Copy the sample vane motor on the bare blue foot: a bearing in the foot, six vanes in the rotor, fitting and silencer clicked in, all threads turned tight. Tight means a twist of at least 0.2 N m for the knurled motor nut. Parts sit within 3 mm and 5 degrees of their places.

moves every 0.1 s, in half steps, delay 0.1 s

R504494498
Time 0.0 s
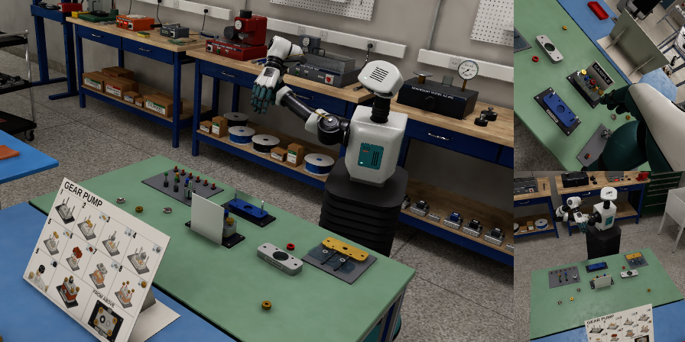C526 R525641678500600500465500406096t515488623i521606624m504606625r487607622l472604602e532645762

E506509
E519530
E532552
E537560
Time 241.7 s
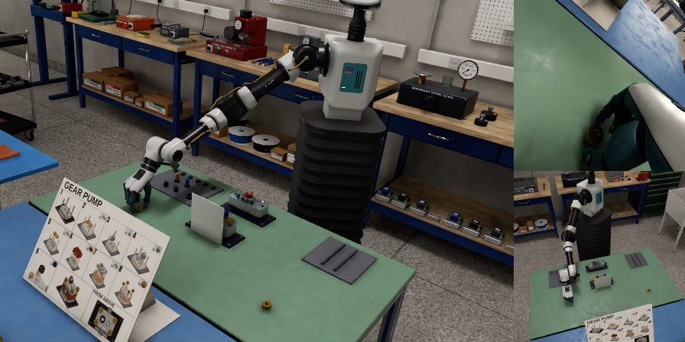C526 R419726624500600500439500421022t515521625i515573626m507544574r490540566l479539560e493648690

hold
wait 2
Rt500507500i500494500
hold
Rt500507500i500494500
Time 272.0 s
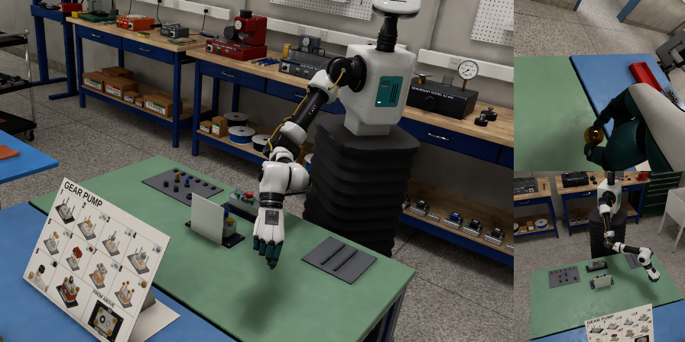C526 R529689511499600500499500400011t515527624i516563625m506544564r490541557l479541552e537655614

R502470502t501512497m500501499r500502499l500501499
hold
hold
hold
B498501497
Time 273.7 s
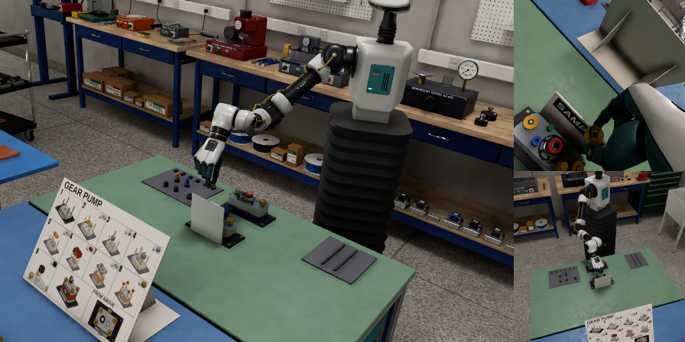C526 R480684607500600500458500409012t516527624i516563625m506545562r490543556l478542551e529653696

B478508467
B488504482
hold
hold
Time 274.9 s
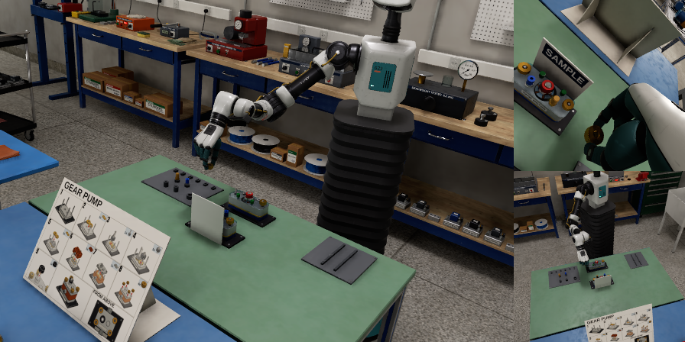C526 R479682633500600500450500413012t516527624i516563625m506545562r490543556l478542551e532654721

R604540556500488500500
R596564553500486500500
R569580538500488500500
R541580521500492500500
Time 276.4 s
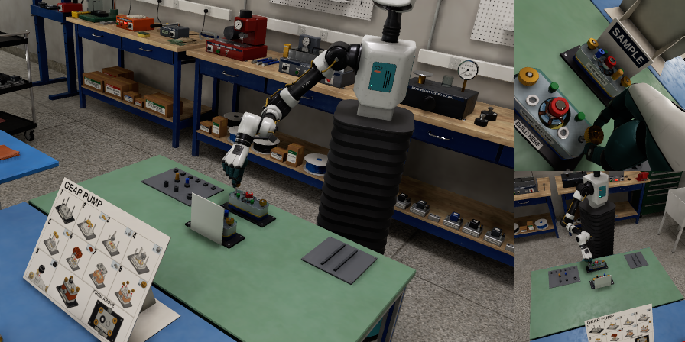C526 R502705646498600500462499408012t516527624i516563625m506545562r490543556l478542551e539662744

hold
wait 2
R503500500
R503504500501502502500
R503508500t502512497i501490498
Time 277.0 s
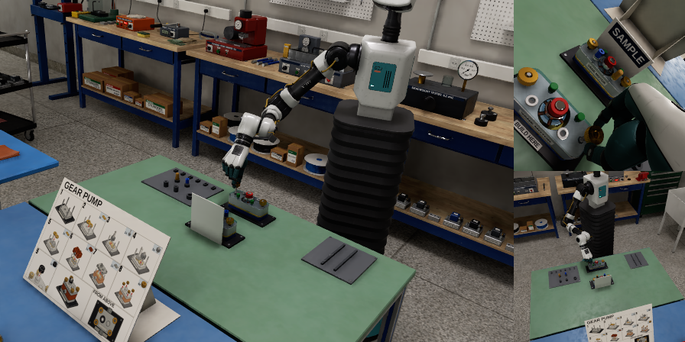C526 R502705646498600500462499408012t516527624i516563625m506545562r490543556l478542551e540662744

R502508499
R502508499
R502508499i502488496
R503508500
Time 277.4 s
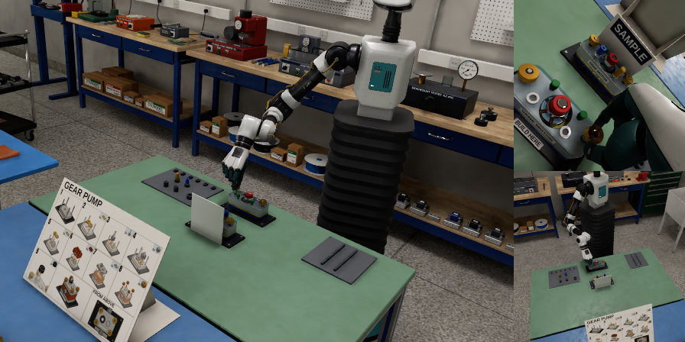C526 R502708646498600501461500408011t517529624i515564626m506545562r490543556l478542551e541664743

R503508500
R503508500
R502508499
R502504499
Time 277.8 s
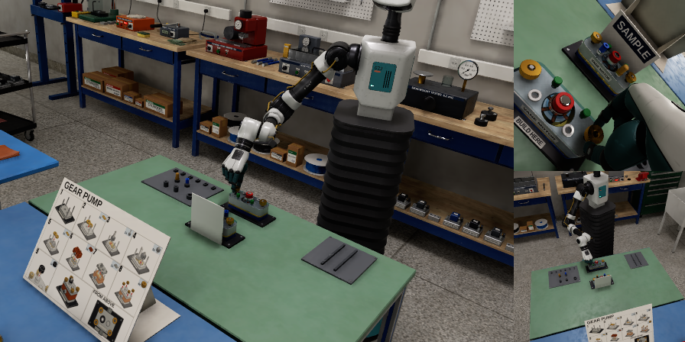C526 R502710646497600500461499408011t517528624i515564626m506545562r490543556l478542551e542665743

hold
hold
R503500500500528500500t499511497
R503500500500558500500
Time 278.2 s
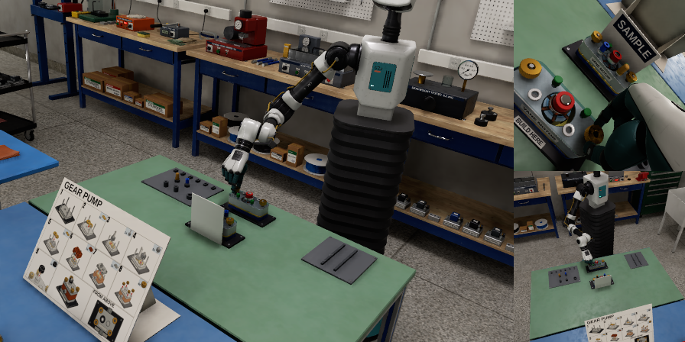C526 R502710646497600500460499408011t517528624i515564625m506545562r490543556l478542551e543665743

R504500499500576500500
R502500499500580500500
R502500499500580500500
R502500499501576502500
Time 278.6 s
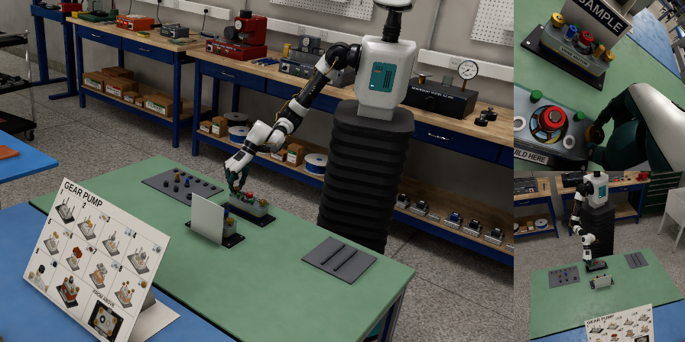C526 R502710646499600501422499437011t514528624i516564625m506545562r490543556l478542551e552672736

R503500500501550502500t503511497i501489497
R503500500501524502500
hold
hold
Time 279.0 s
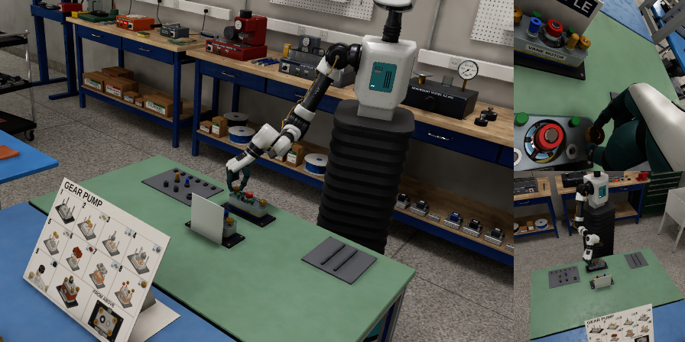C526 R502710646498600501407499462011t515528624i515564625m506545562r490543556l478542551e560675727

Rt502509498i501492498
R502498499502500499500t500503499i500497499
Rt500499500i500501500
Rt500497500i500503500
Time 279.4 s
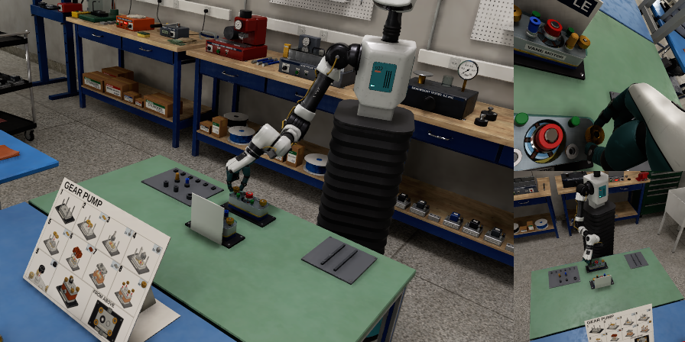C526 R502710646499600502407500462012t515527624i515564625m506545562r490543556l478542551e560675727

Rt500497500
hold
Rt500499500i500502500m500499502r500499501l500499501
R511496504t500501500i500502500m500499506r500499502
R527494512496500498500r500498506l501498505
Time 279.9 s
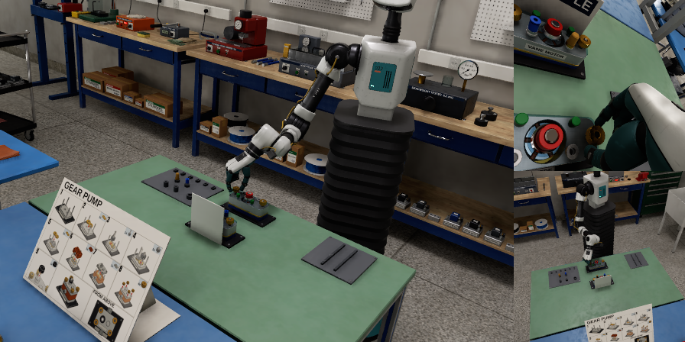C526 R502711646499600502407500462017t514524624i515567626m506545563r490543556l478542551e560675727

R527494525t501500501m500499504r500499504l501499504
R508496540m500500502
R478498534i500491499m500500505r500500502l500500502
R450496508i501489499
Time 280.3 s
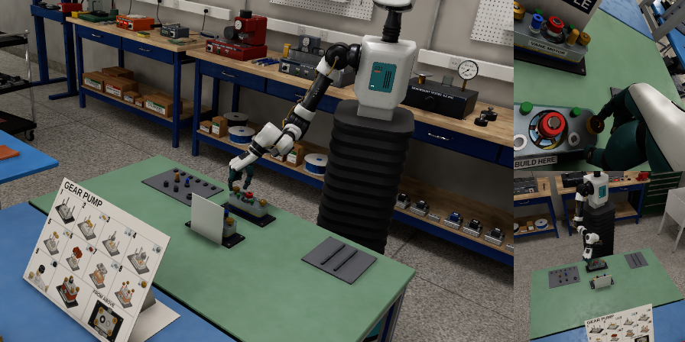C526 R505710650500600500407500462020t515525624i514577626m506544568r490541561l479540555e560676732

R449494476i501496499m500499503r500500502l500500502
R477496454i500500499m500500502r500500502l500500502
R509498445i500502500r500500502
R526496442r500500502
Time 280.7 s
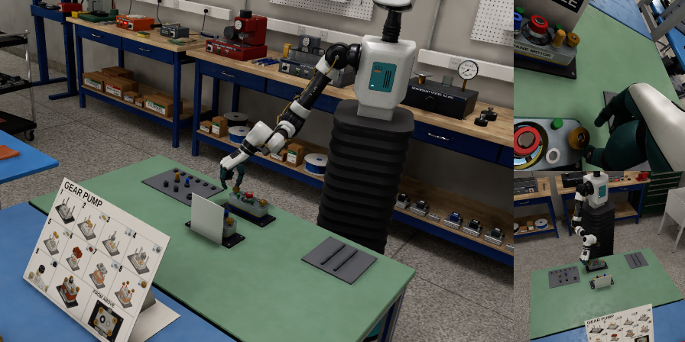C526 R497710648500600501407500462016t513523625i516567625m506543573r490541563l478540557e555673729

R541496455t510504500l501500501
R561496484t515510500r500499501
R553500520t508509499r500499501
R524500545t501502500
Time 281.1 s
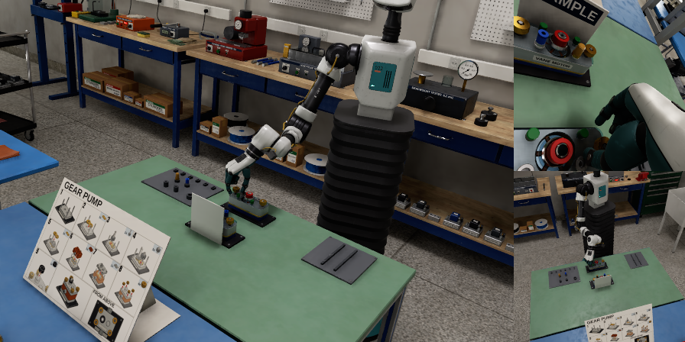C526 R504710641500600500407500462018t516524625i515569625m506544574r490541565l479540559e562676722

R493496553t498499500m500500501
R477496558i499499500
R463498551t498499500i498494499
R448498517i499488499
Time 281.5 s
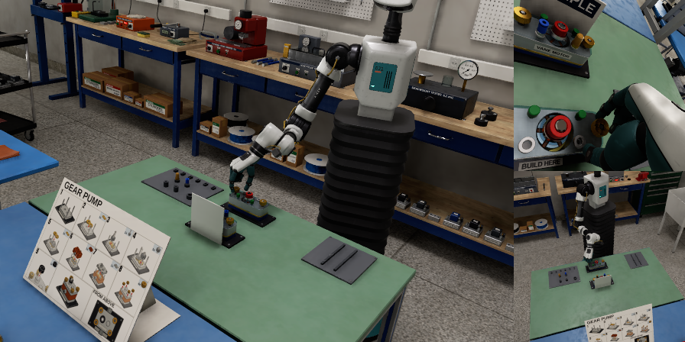C526 R505710648499600500408499462021t516525624i516578626m506544574r490540566l479540559e560676732

R452494477i500495499
R478496451i499500500
R512498443i500501500
R526496442
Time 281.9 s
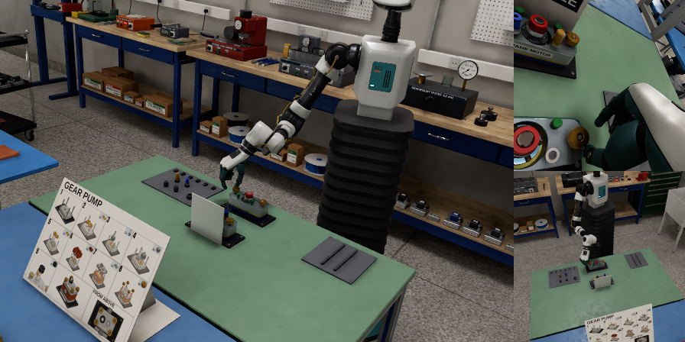C526 R497710648500600500407500462016t514524624i515567625m507544574r490540566l479540559e555673729

R540496457t509503500
R557496486t514510500
R551498521
R527498545t501502500
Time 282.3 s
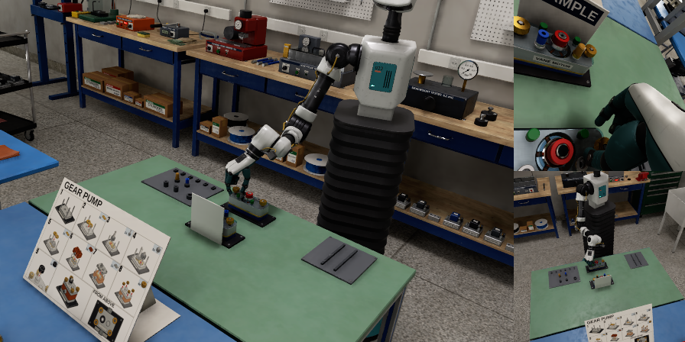C526 R504710641500600500407500462017t515523624i515568625m507544575r490540566l479540559e562676722

R494496555t498499500
R478498560i499500500
R462500552
R446498519t499500500i499489498
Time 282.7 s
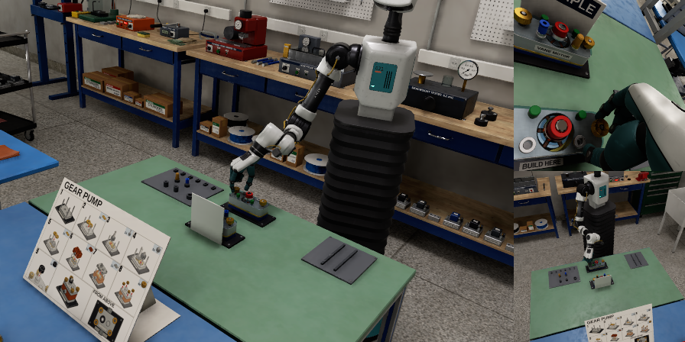C526 R505710648499600500408499462021t516525624i516578627m507544575r490540566l479540559e560676732

R450494478i500495499
R478496451i500499500
R512498443
R528496441
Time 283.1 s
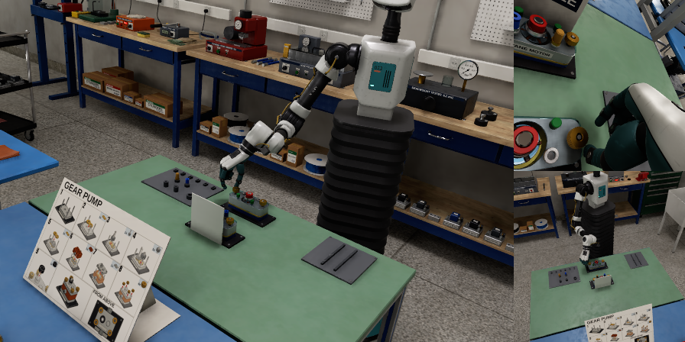C526 R497710648500600500407500462016t514524624i515568625m507544574r490540566l479540559e555673730

R541496455t510503501
R559496485t515509501
R551498521t509509499
R526498543t501502500
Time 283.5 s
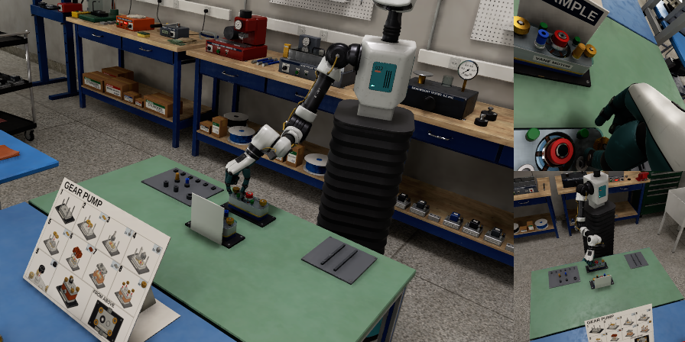C526 R504710641500600500407500462018t515523625i515569625m507544574r490540566l479540559e562676722

R493496553t498500500
R478498560
R462500552t498499500i498496499
R446498519i499489499
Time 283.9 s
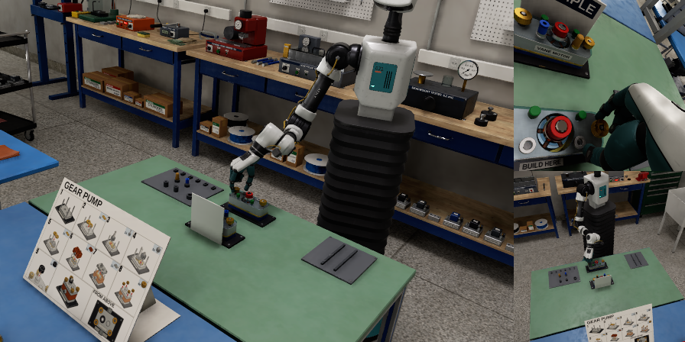C526 R505710648499600500408499462020t516525625i516578627m507544574r490540566l479540559e560676732

R452494477i500495499
R481496452i500499500
R512498443
R526496442
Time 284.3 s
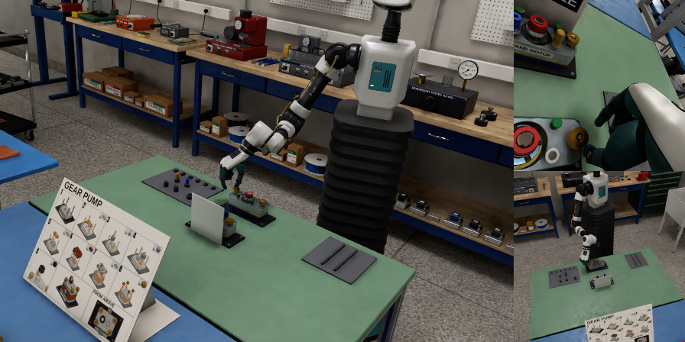C526 R497710648500600500407500462016t513524625i515568625m507544574r490540566l479540559e555673729

R541496455t510503500
R559496485t515510500
R551500521t508509499
R525498546t501502500
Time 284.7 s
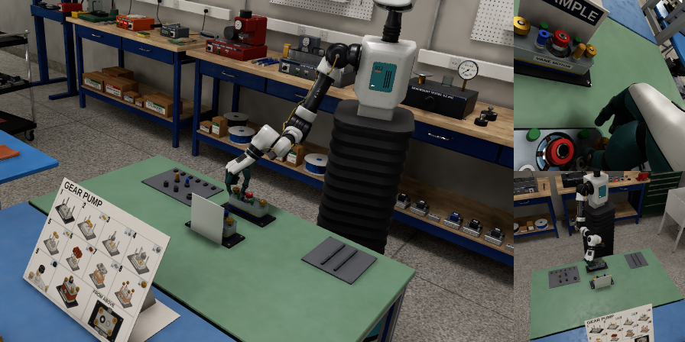C526 R504710641500600500407500462017t515523624i515568625m507544574r490540566l479540559e562676722

R493496556t498500500
R478496560
R460500550t498499500
R448498517i499489498
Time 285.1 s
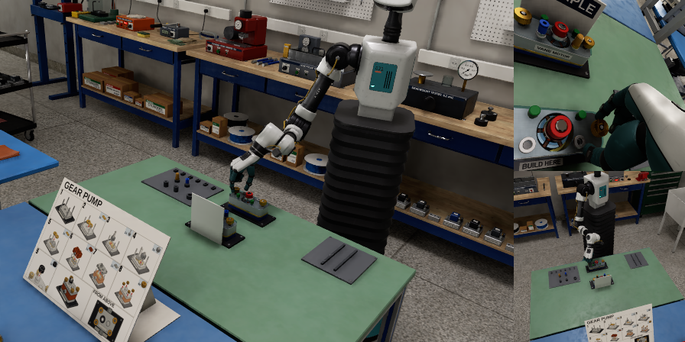C526 R505710648499600500408499462020t516526624i517578627m507544574r490540566l479540559e560676732

R450494478i499495499
R479494453i500499500
R515498458i500501500
R535498480
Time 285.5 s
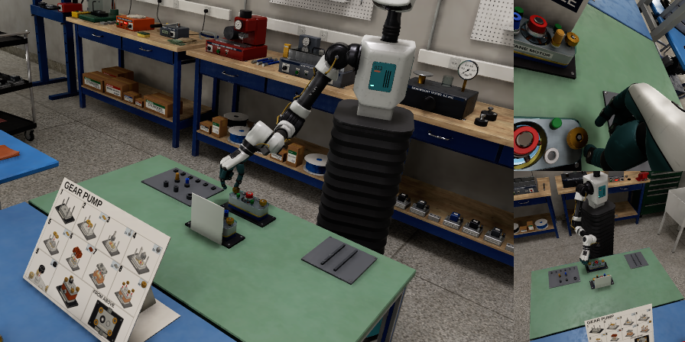C526 R497710648500600500407500462016t514525624i515568625m507544574r490540566l479540559e555673729

R536496498t509502501
R522496503t510503500
Rt504502500
Rt500501500
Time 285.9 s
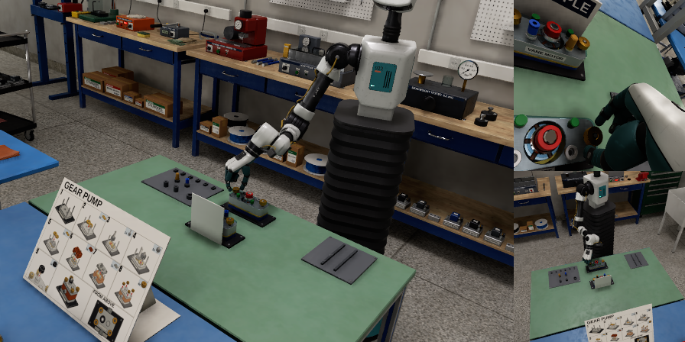C526 R502710646500600500407500462017t516524625i515569625m507544575r490540566l479540559e559675728

Rt498500500
hold
hold
R519496508
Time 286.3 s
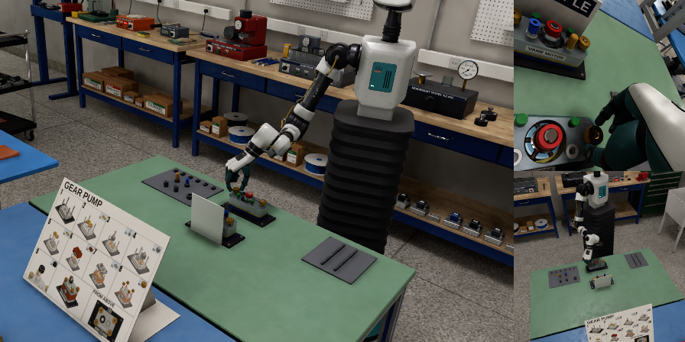C526 R502710646500600500407500462016t516525624i515569625m507544575r490540566l479540559e559675728

R529496518
R520496533
R493498540i500494500
R463498524i500489499
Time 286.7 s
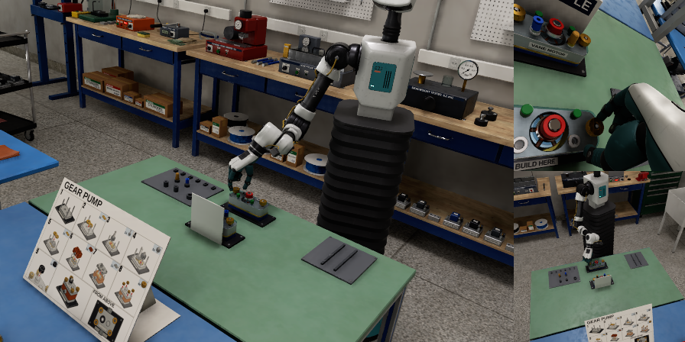C526 R505710649499600500407500462020t515525624i515578626m507544575r490540566l479540559e560676731

R445496491i500492499
R461496462i500498500
R495498448i500501500
R522498443
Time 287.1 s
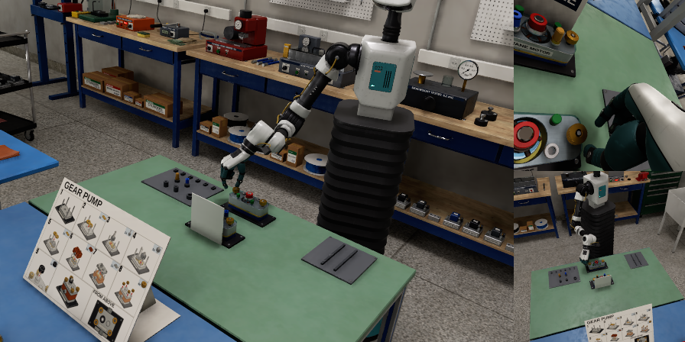C526 R498710651500600500407500462015t515525624i515567625m507544574r490540566l479540559e554673731

R533496447
R551496468t513504501
R560496499t516510500
R541500534t506505499
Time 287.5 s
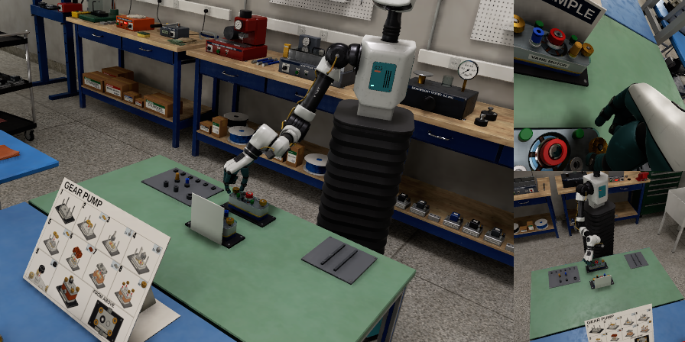C526 R502710641500600500407500462020t512521625i515568625m507544575r490540566l479540559e561675722

R509498551t500501500
R483496556t497499500
R471498560
R452500539i497491499
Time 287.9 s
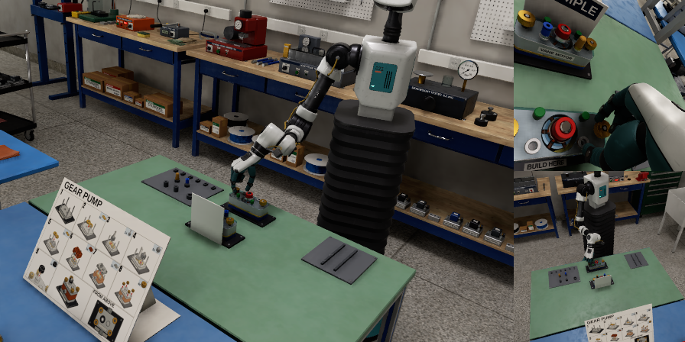C526 R507710646500600499408499461020t517525624i517577626m507544575r490540566l479540559e561676730

R446496499i499490499
R464496462i500498500
R497496444
R522498440
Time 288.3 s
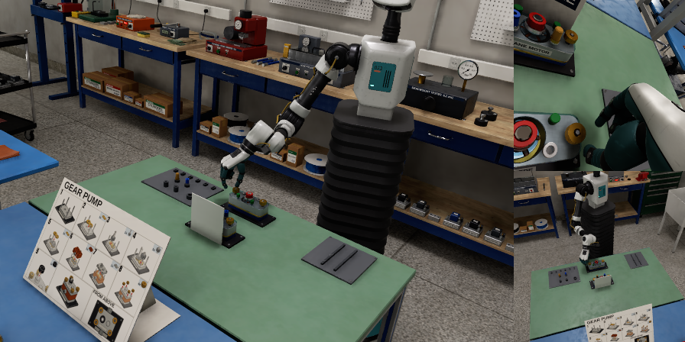C526 R497710650500600500407500462016t515525624i515567625m507544574r490540566l479540559e554673731

R531496446i500501500
R548496471t512506501
R558496503t512511500
R541500537t503505500
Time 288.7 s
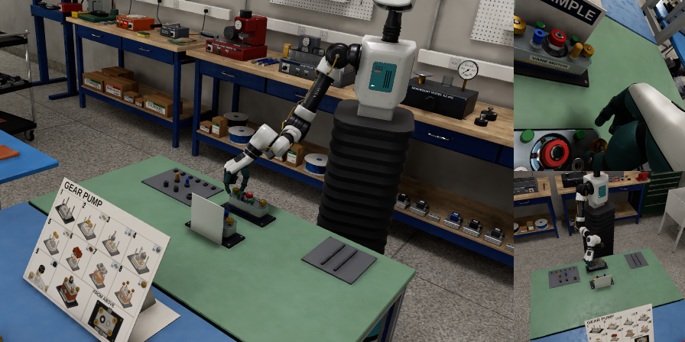C526 R501710642500600500407500462022t511519625i515568625m507544574r490540566l479540559e561675721

R509498551t499501500
R483496556
R471498560t498499500
R455500537i498490499
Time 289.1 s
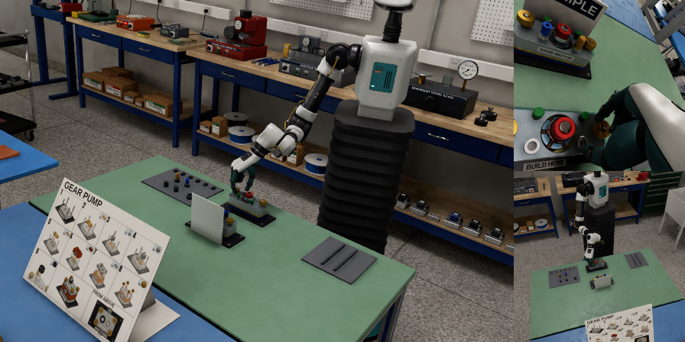C526 R506710647499600499408499461020t516526625i517578627m507544575r490540566l479540559e561676730

R445496497i500490499
R464496462i500498500
R497496447
R523498442i500502500l500499501
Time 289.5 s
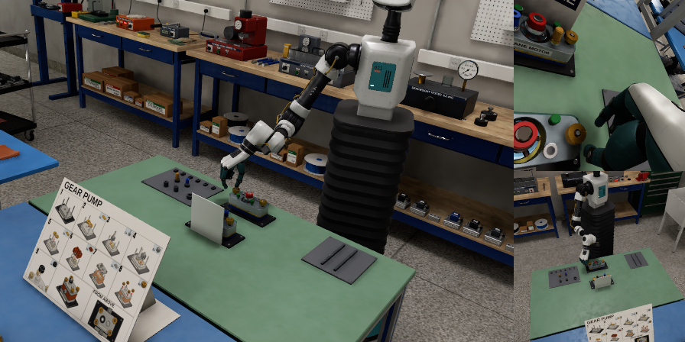C526 R497710650500600500407500462015t515525625i515567625m507544574r490540566l479540559e554673731

R531496446
R550494469t513503501
R560494499t517509500
R540500535t506505499
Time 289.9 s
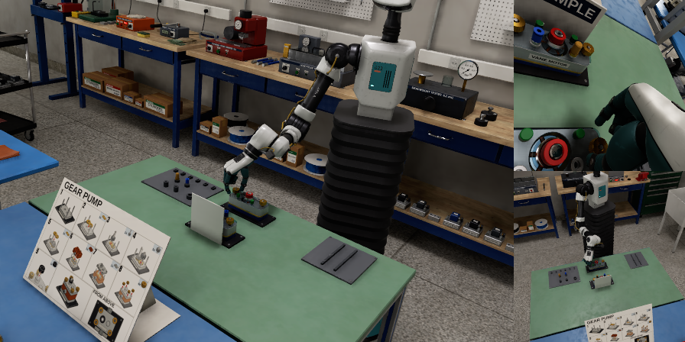C526 R503710641500600500407500462020t512521625i515569625m507544575r490540566l479539560e561675722

R508498547t500501500
R478496530t497499500
R464498515
R467498510
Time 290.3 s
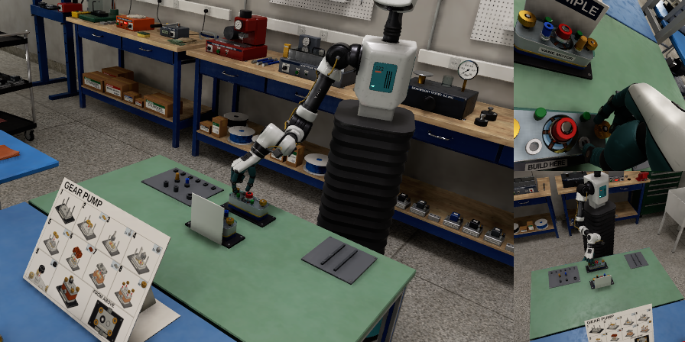C526 R507710645500600499408500461016t517525624i518570626m507544575r490540566l479539560e562676728

Ri498498499
Ri499499500
hold
hold
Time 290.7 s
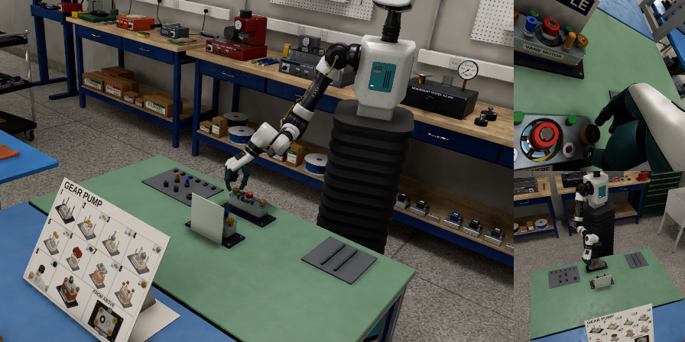C526 R502710647500600500407500462017t515524624i515569625m507544575r490540566l479539560e559675729

hold
hold
R502498499
hold
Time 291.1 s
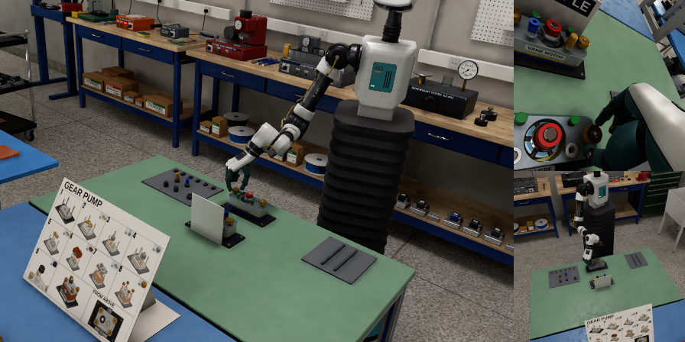C526 R502710647500600500407500462017t515524624i515569626m507544574r490540566l479539560e559675728

hold
hold
R502484499
R502472499
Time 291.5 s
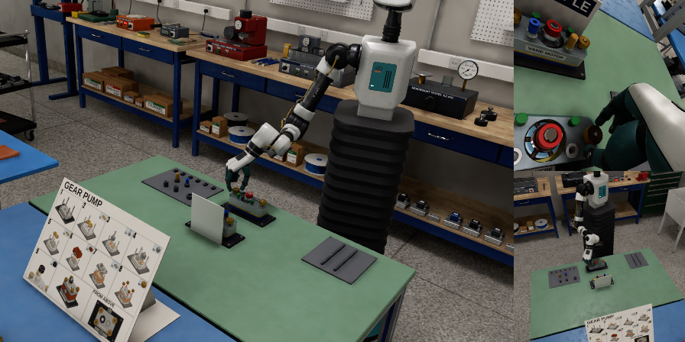C526 R502710646500600500407500462017t515524624i515569626m507544574r490540566l479539560e559675728

R502474499
R503488500
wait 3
R501496502
R502496503
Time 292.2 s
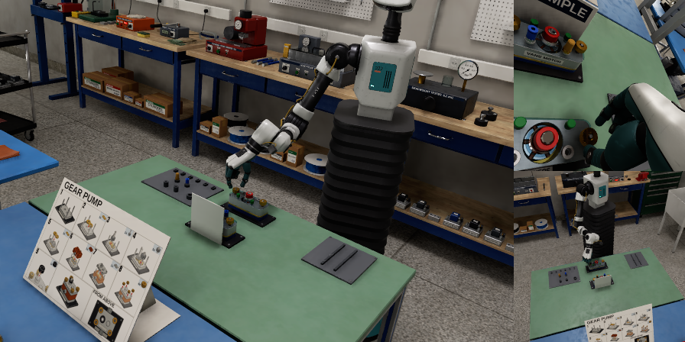C526 R502707646500600500407500462017t515524624i515569626m507544574r490540566l479539560e558675728

hold
hold
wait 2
Rt500496501i501505501m499500504
Rt499485502i500517502m499504521
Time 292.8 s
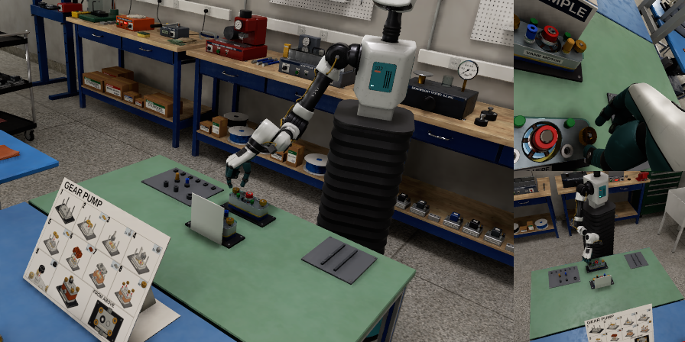C526 R502707647500600500407500462017t515524624i515569626m507544574r490540566l479539560e558675728

Rt500473501i506529501m498526543
Rt500469498i505527498m499551545
Rt501477497i506520496m500557528
Ri505510497m502535508
